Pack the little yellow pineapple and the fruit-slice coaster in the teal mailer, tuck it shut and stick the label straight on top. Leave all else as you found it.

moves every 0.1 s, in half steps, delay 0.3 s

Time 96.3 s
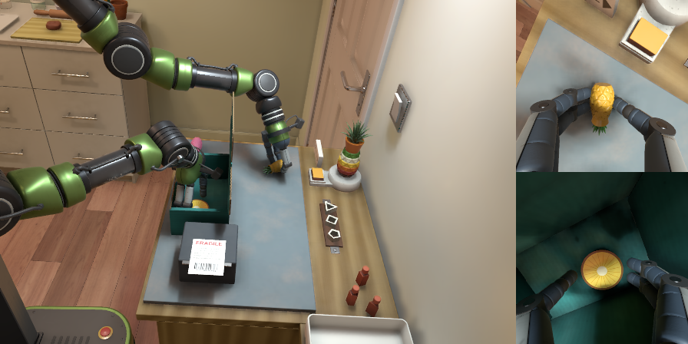C538 R473678442512599497470500405070t500456645i512543647m488543647e399615367 L528679488519598509542500409029t500523644i512477646m488477646e429600476

R490428489503488486500t500512500 L427410557
R497450477506482477500t500512500i500488500m500488500 L416418560497500495500
R505464462507478469500t500512500i500488500m500488500 L410422559499500496500
R511470445508476465500t500503499i500497499m500497499 L403428553499500494500
R514474433508474465500t500502500i500497500m500497500 L397430545499500494500
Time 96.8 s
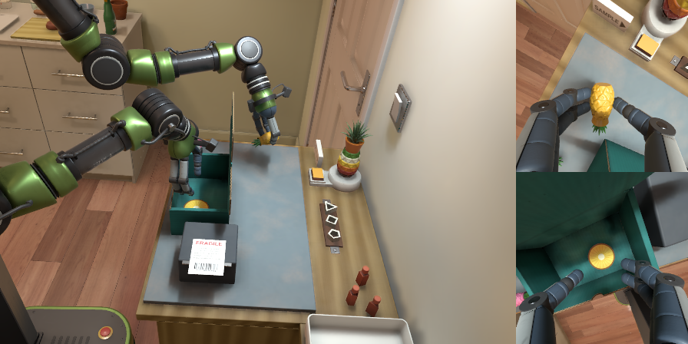C538 R471660440519598500477504403048t500467645i512532647m488532647e395616363 L515659498524597506542496409029t500523644i512477646m488477646e414608477

R516476424508474465500t500502500i500498500m500498500 L390436531499500494500
R519478418508472465500t500508499i500494499m500493499 L388444514499500494500
R523478413509474463500t500501500i500499500m500499500 L393460483502500492500
R523478411509474463500t500505499i500495499m500495499 L406476455504500493500
R526478409507474463500t500499501i500499501m500500501 L432492439505500495500
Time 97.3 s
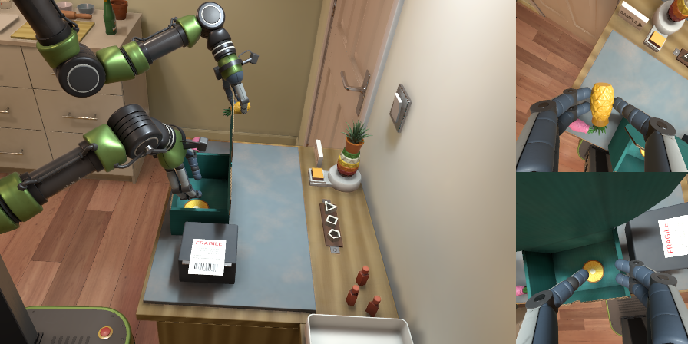C538 R475654428541590511497514401036t500473645i512526647m488526647e385618353 L494645507529596506541493409029t500523644i512477646m488477646e402613476

R528478410506472465500t500504500i500498500m500497500 L456502436505500497500
R533480413506472465500t500499501i500501501m500501501 L472512426505500497500
R538478419509474463500 L478520410505500497500
R543478422509474463500m500501500 L482528393507500497500
R547476425509474463500 L487532382507498496500
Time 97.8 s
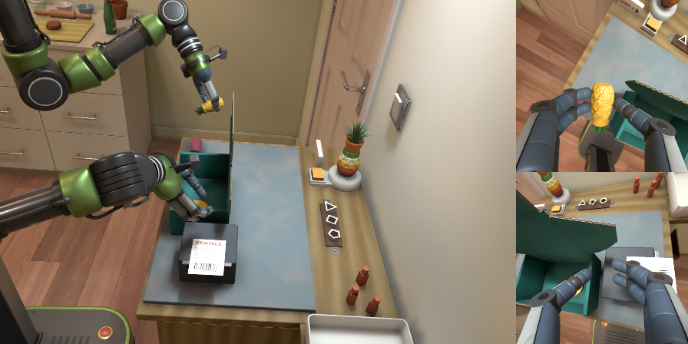C538 R482648406561573530525518405027t500478645i512522646m488522646e370617346 L478642495534594509541494409029t500523644i512477646m488477646e382618463

R554476429507474463500t500499500 L493536375507498496500
R562476430507474463500 L497538374507500496500
R571476435509474463500 L500534387505500495500
R578474438509476463500 L501530408503500497500
R586474440508476465500 L501518443
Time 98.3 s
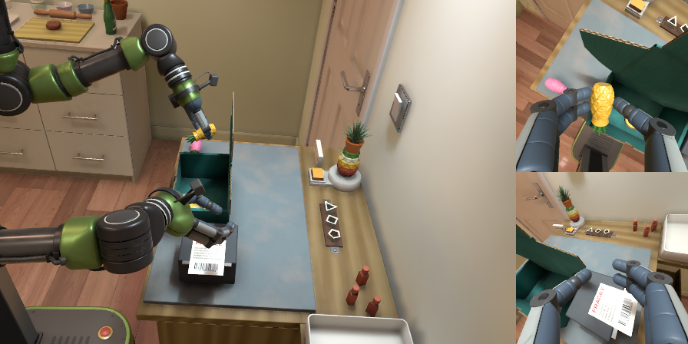C538 R493644392571553546546515413030t500476646i512523647m488523647e373618350 L476649472535592515542498409028t500523644i512477646m488477646e369618458

R591474446506476465500 L500508475500500498500
R585476452507478469500
R571480461506482475500
R543486475504488484500
R519492490
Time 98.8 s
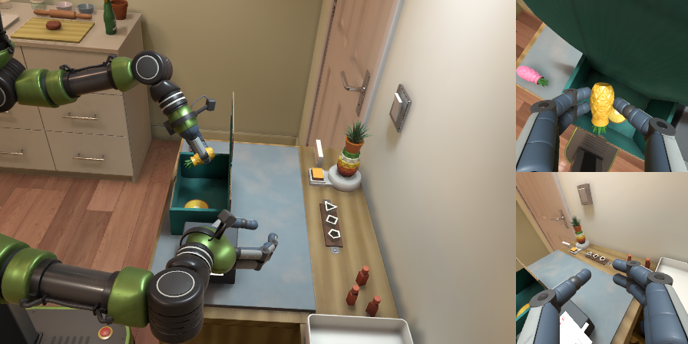C538 R512638379571529564566505425030t500476646i512523647m488523647e396617347 L476654457537591517542500409028t500523644i512477646m488477646e363617460

hold
hold
hold
hold
hold
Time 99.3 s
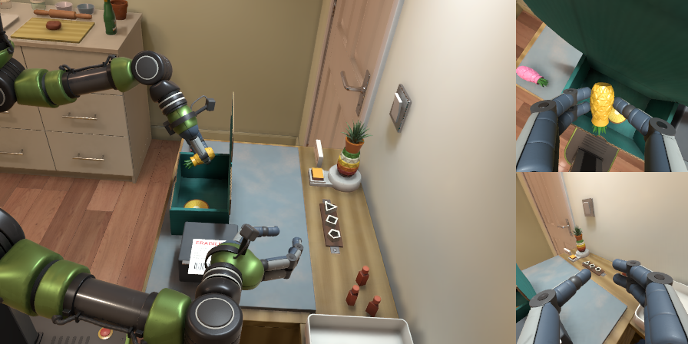C538 R520635375569521569571500429030t500476646i512523647m488523647e410613343 L476654457537591517542500409028t500523644i512477646m488477646e363617460

L500500500
R498500501 L500500502
hold
hold
hold
L500520500
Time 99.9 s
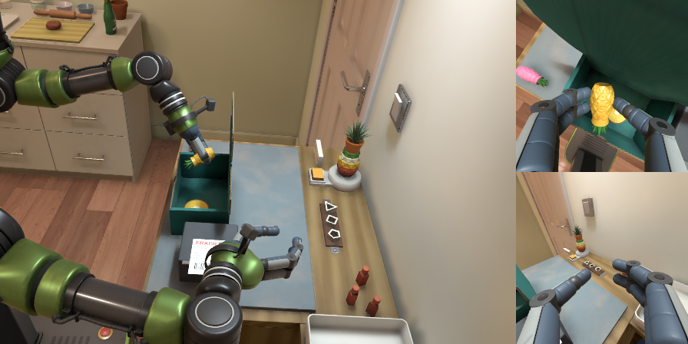C538 R520636375569521569571500429030t500476646i512523647m488523647e410613343 L476654457537591517542500409028t500523644i512477646m488477646e363617460

L504544501
L506564501
L506572501t500489497i500511496
L506576501
L506572501
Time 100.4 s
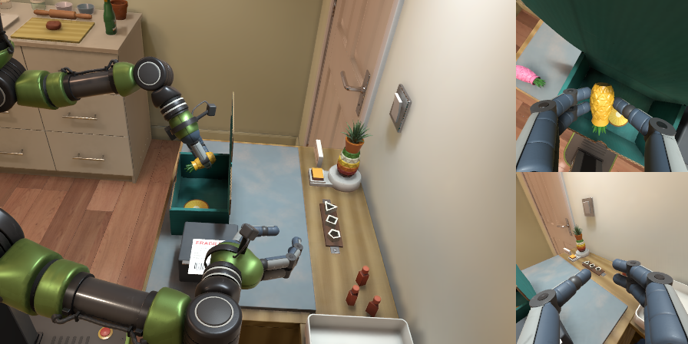C538 R520636375569521569571500429030t500476646i512523647m488523647e410613343 L477661457537591517542500409028t500523644i512477646m488477646e363617460

L506558501
L504542501
L502532500
L500524500
L500516500
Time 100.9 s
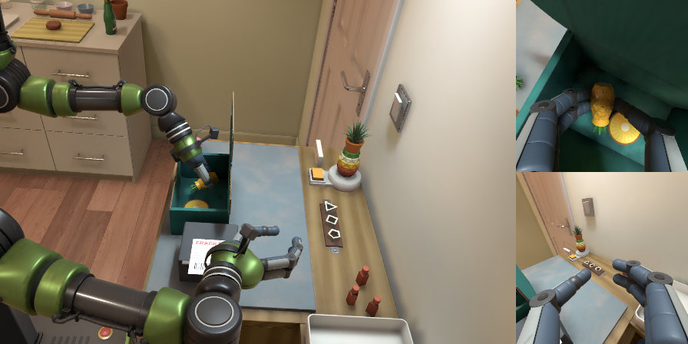C538 R520636375569521569571500429030t500476646i512523647m488523647e410613343 L479675457537591517542500409028t500523645i512478646m488478646e365617460

Lt500491498i500508498m500507498
Lt500497499i500503499m500503499
Lt500501500i500499500m500499500
Lt500502500i500498500m500498500
Lt500503500i500497500m500496500
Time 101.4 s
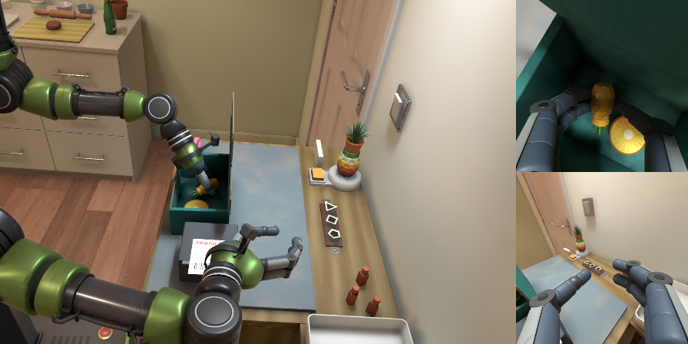C538 R520636375569521569571500429030t500476646i512523647m488523647e410613343 L480679457537591517542500409029t500524645i512478646m488478646e366617460

Lt500504500i500496500m500496500
Lt500504500i500495500m500495500
Lt500503500
Li500497501
Lt500502501
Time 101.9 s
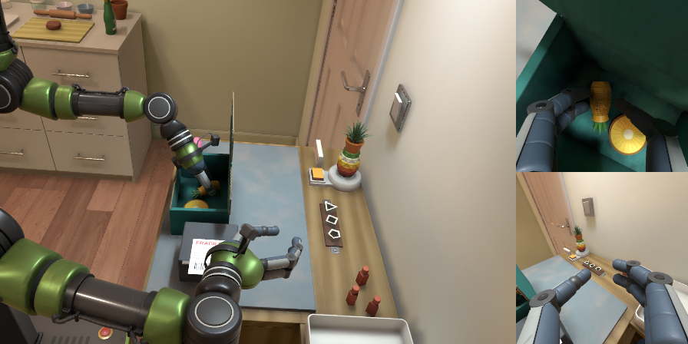C538 R520636375569521569571500429030t500476646i512523647m488523647e410613343 L479679457537591517542500409038t500529645i512473646m488473646e365617460

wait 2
R497498503 L494470501m500499501
R499498506 L490440500
L488412499
R497498503 L487400501500502500500t500495500i500505500m500504500
L486396507499506494500t500494500m500506500
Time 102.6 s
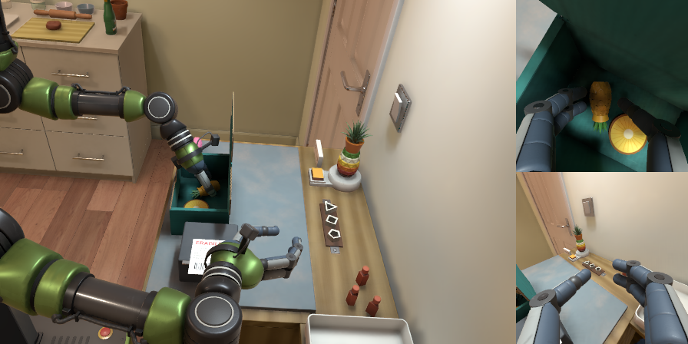C538 R520636375569521569571500429030t500476646i512523647m488523647e410613343 L479678457537591517542500409044t500531646i512470647m488471646e365617460

L486398515499514487500i500505500
L489404537499520479500t500498499i500502499m500502499
L496406559498526473500t500493498i500505499m500505499
L504414577497530470500t500497499i500502499m500502499
L512422587497532468500t500493498i500505499m500505499
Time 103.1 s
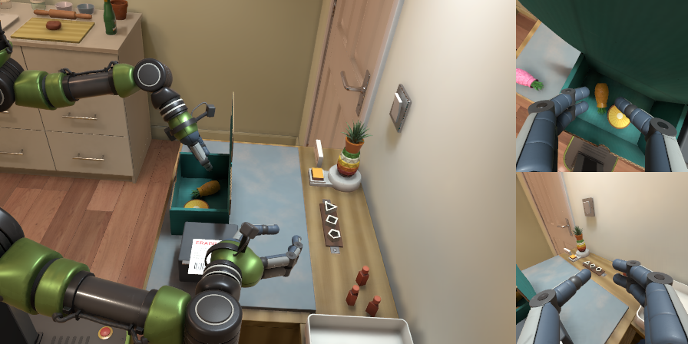C538 R520636376569521569571500429030t500476646i512523647m488523647e410614344 L477656458541590515539498408035t500526646i512474647m488474647e361617459

L522432590497532470500t500502501i500499501m500499501
L531440587497532470500i500499501m500499501
L541450578495532470500
L548460567495532470500
L555468554495532470500
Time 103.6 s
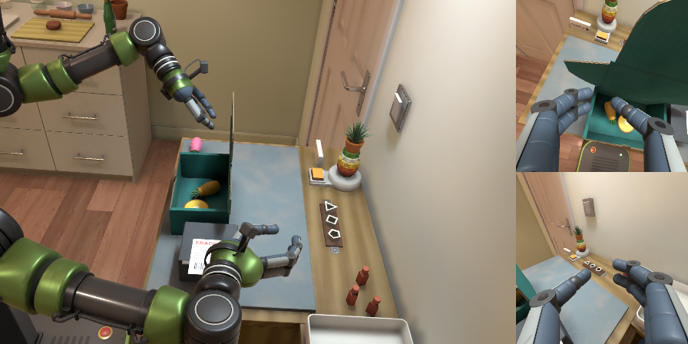C538 R520636376569521569571500429030t500476646i512523647m488523647e410614344 L479636476564577499512489401026t500522644i512478646m488478646e369618456

L560476541497532470500
L566484524496532472500
L572490509496532472500
L575494495495530470500
L577496486495530470500
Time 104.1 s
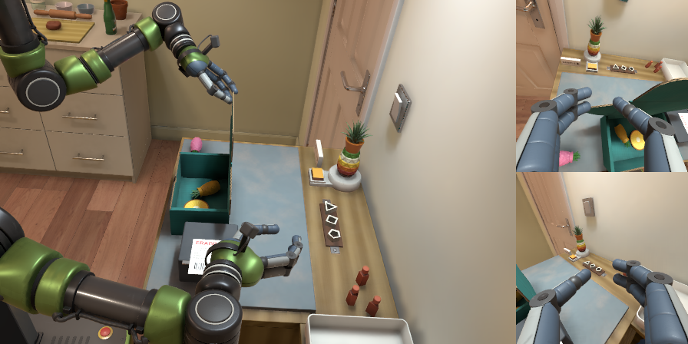C538 R520636376569521569571500429030t500476646i512523647m488523647e410614344 L492628489577560478484486402030t500524645i512477647m488477647e387617468

L578498473497530470500
L580498466497532470500
L580498457497532468500
L578496457497530468500
L570496457499526471500
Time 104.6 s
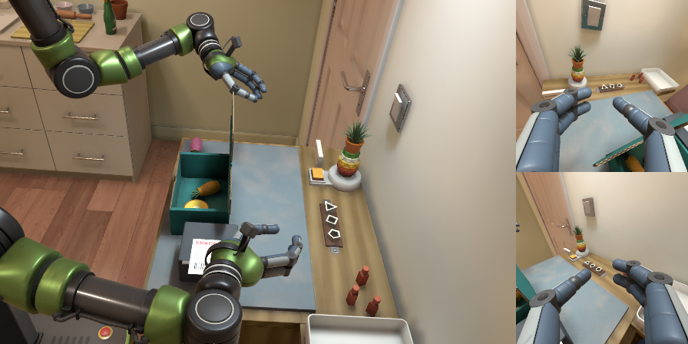C538 R520636376569521569571500429030t500476646i512523647m488523647e410614344 L510627486581540457458489410030t500524645i512477647m488477647e403612478

L556496462499522477500
L533496475499514485500
L513496489
hold
hold
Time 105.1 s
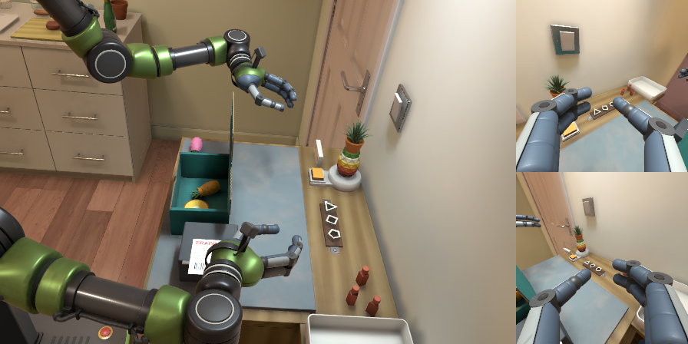C538 R520636376569521569571500429030t500476646i512523647m488523647e409614344 L526626477576522439438499422030t500524645i512477647m488477647e419604484

hold
hold
hold
hold
hold
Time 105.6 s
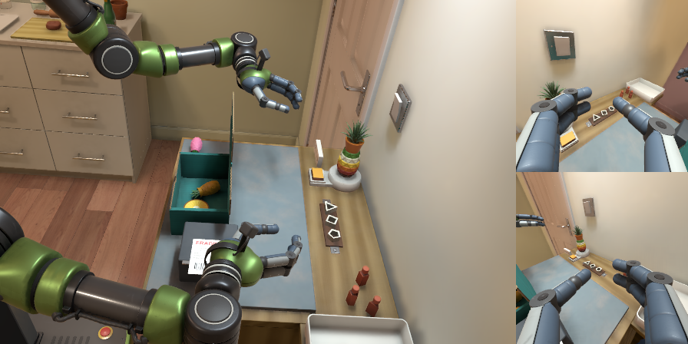C538 R519636376569521569571500429030t500476646i512523647m488523647e409614344 L527626476576521438437500422030t500524645i512477647m488477647e420604484

hold
B497502500
B488508500
R496496499 B476517500
B465525500
R486490509499500498500 B457531500
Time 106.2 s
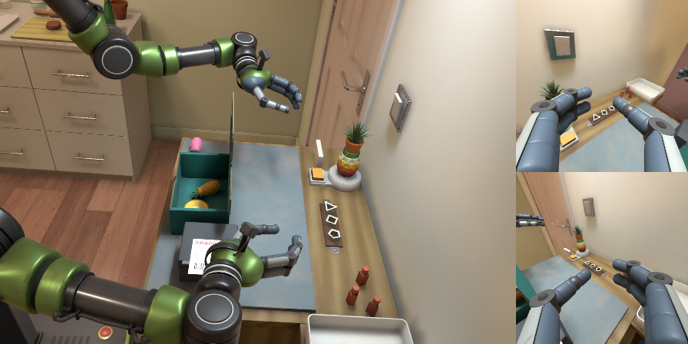C538 R519636376569521569571500429030t500476646i512523647m488523647e409614344 L527626476576521438437500422030t500524645i512477647m488477647e420604484

B453533501
B453533501
B458530500
B466524500
L508502492 B477516500
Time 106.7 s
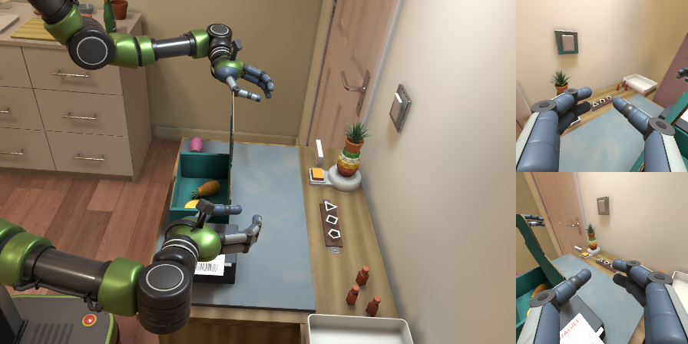C538 R496635391569521569571499430030t500476646i512523647m488523647e384614360 L504625491576520439437500422030t500524645i512477647m488477647e394604500

B490507500
hold
hold
hold
hold
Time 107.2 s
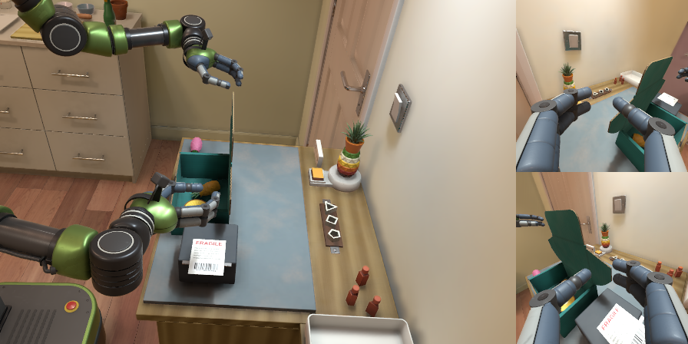C538 R483635400569521569571499429030t500476646i512523647m488523647e374613367 L490625500576520438437500422030t500524645i512477647m488477647e384604507

hold
hold
hold
hold
hold
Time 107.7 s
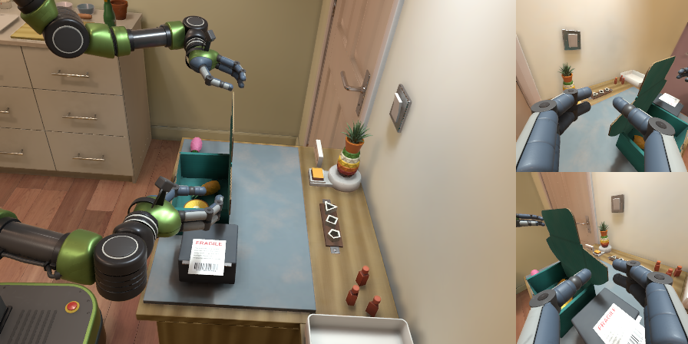C538 R484635399569521569571500429030t500476646i512523647m488523647e373614367 L491625499576521438437500422030t500524645i512477647m488477647e384604507

hold
hold
R516506512 L493518486
R536518523 L492540471
R549526534 L491562459
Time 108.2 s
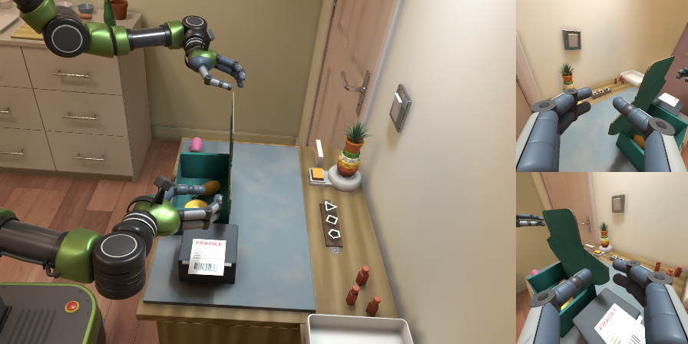C538 R484636399569521569571500429030t500476646i512523647m488523647e374614367 L492626499576521438437500422030t500524645i512477647m488477647e384604507

R547528538 L494566455
R534524539 L496558458
R520518538t500504500i500495500m500496500 L499544463t500496500i500504500m500505500
R507510539t500505500i500494500m500495500 L498530465t500495500i500505500
R499504537500502500500t500505500 L498518465t500495500i500505500m500505500
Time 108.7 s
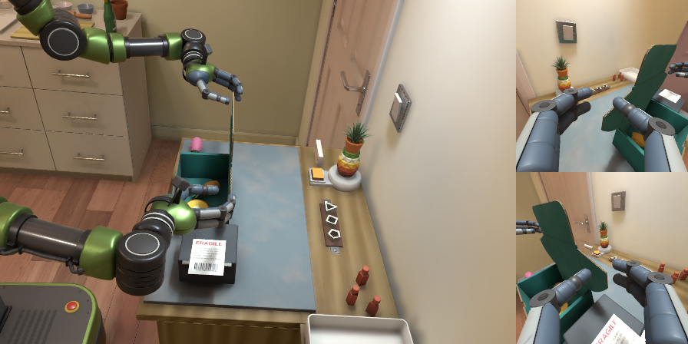C538 R492640405569521569571500430030t500476646i512523647m488523647e383610367 L491637492576521438437500422030t500524645i512477647m488477647e383606503

R494502525t500505500i500494500m500495500 L496510474t500495500i500505500m500505500
R491500512t500505500i500494500m500495500 L493502486t500495500i500505500m500505500
R491500502t500505500i500494500m500495500 L493500494t500495500i500505500m500505500
R492498500t500505500i500494500m500495500 L493498496t500495500i500505500m500506500
R492498500t500505500i500494500m500495500 L492498498t500495500i500505500m500503500
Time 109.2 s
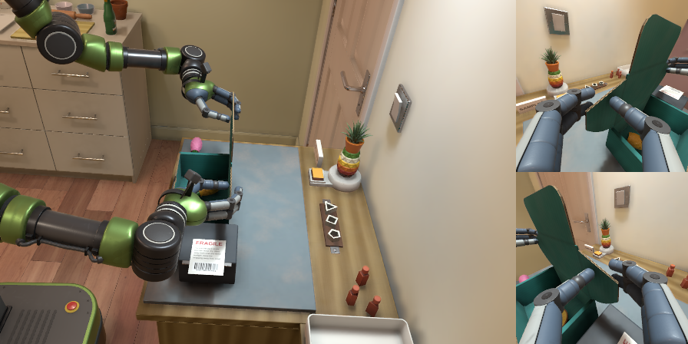C538 R494643413570521569570500429018t500482646i512516647m488517647e383610370 L491642485576521438437500422018t500518645i512483647m488483647e382606501

R490498500t500505500i500494500m500500499 L490498498t500501500i500505500m500500499
R490498500t500500499i500494500m500501500 L490498500t500501500i500505500
R490498500t500503498i500497498m500496498 L490498498i500505500
Rt500508496i500494496m500491497 Li500505500
Rt500513494i500492495m500488496 Lt500495498i500503498m500504499
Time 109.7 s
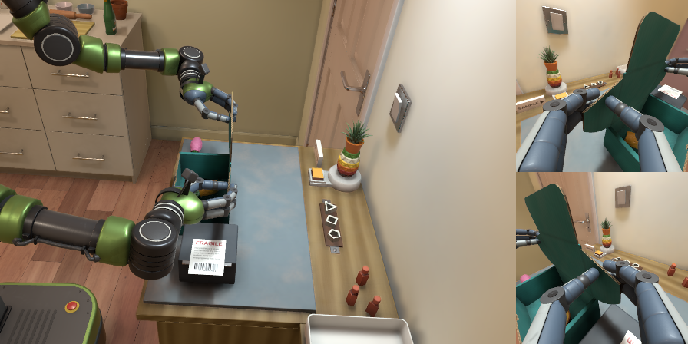C538 R492643413569521569570500429006t500488646i512509647m488514647e382611370 L489643485576521438437500422009t500514646i512490647m488486647e381607500

Ri500492496 Lt500490496i500506497m500508498
Rm500491497 Lm500507498
Rt500510496i500492496 Li500506497m500506498
Li500507497
Lm500506498
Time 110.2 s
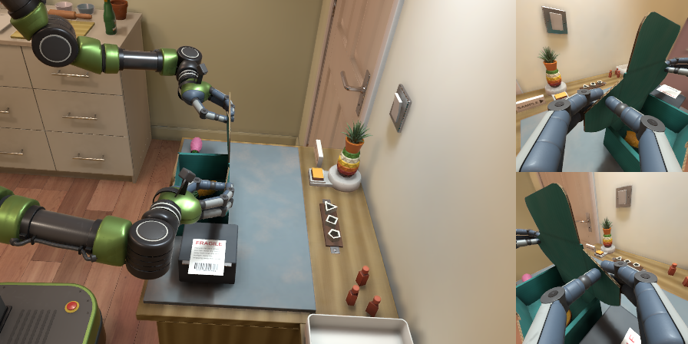C538 R492643413569521569570500429002t500490644i512507646m488511646e381611370 L489643484576521438437500422005t500512645i512493646m488487646e380608500

L496496501t500493498
Lt500492497
R497498497 Lm500506498
Lt500491497i500508497
Li500508496m500507497
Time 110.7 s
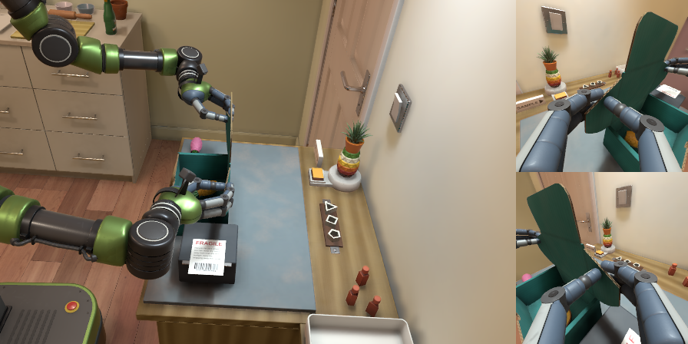C538 R492643413569521569571500429001t500491644i512507646m488511646e381611370 L488642484576521438437500422003t500511644i512494646m488489646e380608500

Lt500490496i500509496m500508497
hold
Lt500489496
R496498499500502500500 L496498501500498500500m500508497
R487498503500514500500 L488498497500486500500
R478498507500530500500 L477498492500470500500
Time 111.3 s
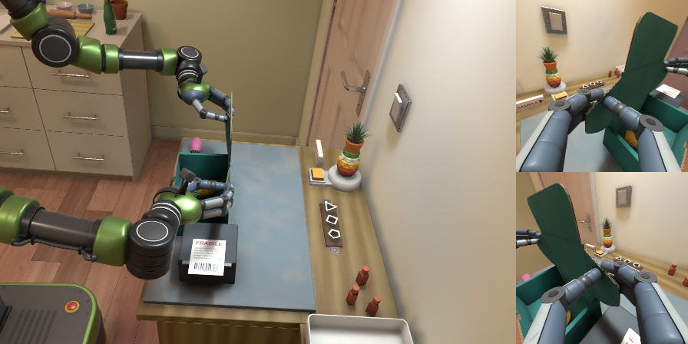C538 R492643413569521569571500429001t500491644i512507646m488511646e381611370 L488642484576521438437500422002t500511645i512494646m488489646e380608500

R469498511500542500500 L466498486500460500500
R464498514500546500500 L463498481500454498500
R467498517500546500500t500508497i500491496m500491496 L468498478500454498500
R473500520500546498500 L473500475499454498500t500491496i500511495m500510496
R478500524500546498500 L478500472498454500500
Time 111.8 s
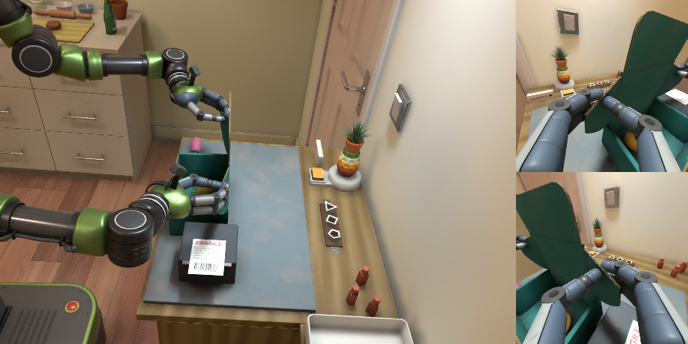C538 R489643414580521555557500418001t500491644i512507646m488511646e371615372 L485643483585522452451500413001t500510645i512494646m488489646e369613495

R477500525500544498500 L479500468498456500500
R477500529502538500500 L478500464500460500500
R475502535502532500500 L476502461500466498500
R474504539500522500500 L477504458500478498500
R474506539500512498500 L480508456500488500500t500493497m500506498
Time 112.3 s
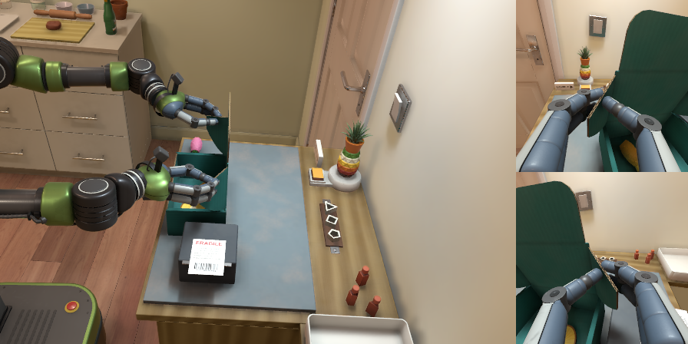C538 R484643418595521524525500403000t500492643i512507646m488510646e352618374 L480643479597521485484500401000t500508644i512494647m488490646e348618485

R473512535 L476514461
R469520526500502500500i500490496 L472520469500498500500
R463528516 L464530477
R461536509i500489496m500496499 L462538487t500491496i500510496m500502499
R462542503 L463546493
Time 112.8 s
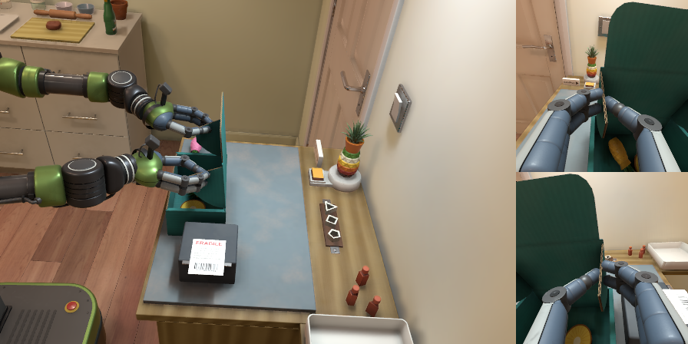C538 R478644425597520512512500401000t500492644i512507646m488507645e346618373 L476644471598521499499500400000t500509645i512493646m488494645e337618483

R465546500 L466548498
R470546495 L471548501
R478544491i500490496m500498499 L478546507i500514494m500501499
R484536488i500488495 L483538510
R491528487t500507497i500490496 L489530512
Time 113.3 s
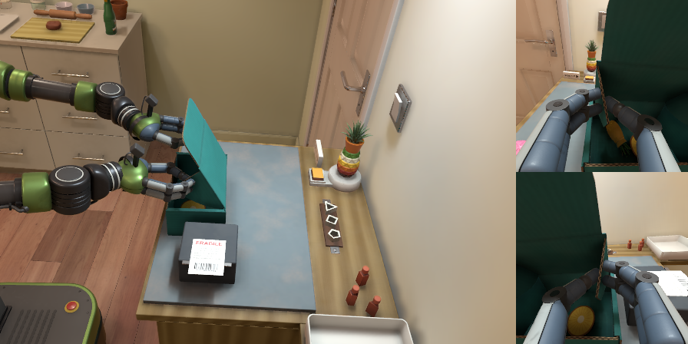C538 R470652425597520511511500401000t500491644i512508646m488506645e341618371 L468652469598520499499500400000t500509645i512492646m488494644e331618483

R494516490t500502499i500497499m500499499 L492518508
R497508493t500499501i500501501m500499500
Rt500497501i500503501m500501500
R496500499t500497500i500505500m500502500
R480494497t500496500i500505500m500504500
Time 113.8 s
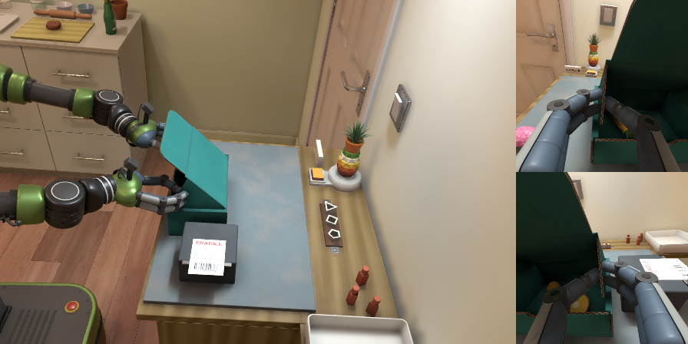C538 R467658423597521511511500401000t500491644i512507645m488508645e339618370 L465658472598520499499500400000t500509644i512494646m488492645e330617482

R460488497t500493500i500508500m500508500
R449480500502498511500m500508501
R447474506503496523500t500495500i500505500
R452464511504494534500
R457458518505494538500t500502501i500498501m500499501
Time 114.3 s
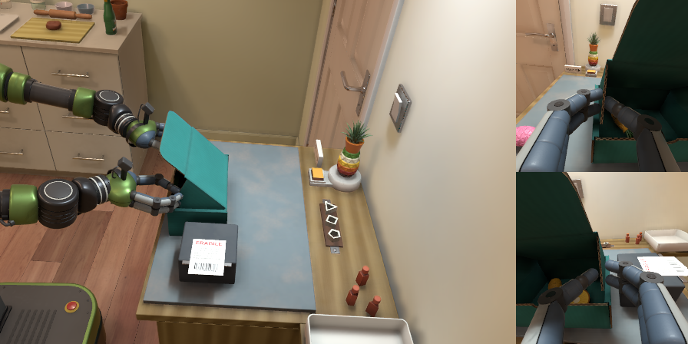C538 R463657422597522511512500401012t500485645i512514646m488513645e336617369 L465658472598520499499500400000t500509644i512494646m488492645e330617482

R460452523506494543500t500503500i500498500m500499500
R459448527506496543500t500501500i500499500
R458444529506496545500t500504499i500497499m500497499
R460442531506496545500t500501500i500499500m500499500
R463442534506494545500t500500501
